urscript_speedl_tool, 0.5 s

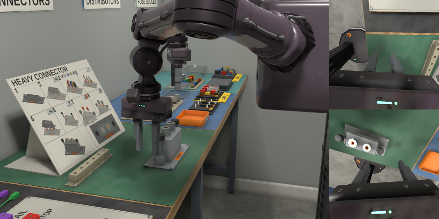R 36 253 1239, 0 100 0, -12 0 99, 70. L -43 333 889, 0 100 0, -93 0 37, 31. Base. Camera 464, 0 26 97, 100 0 0

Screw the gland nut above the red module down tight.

speedl(in_tool([-0.001, 0.004, -0.002, 0.00, 0.00, 0.00]), a=5) # right
rq_move(93) # right
speedl(in_tool([0.000, 0.000, 0.000, 0.00, 0.00, 0.00]), a=5) # left
rq_move(184) # left
set_base([0.000, 0.000, 0.000])
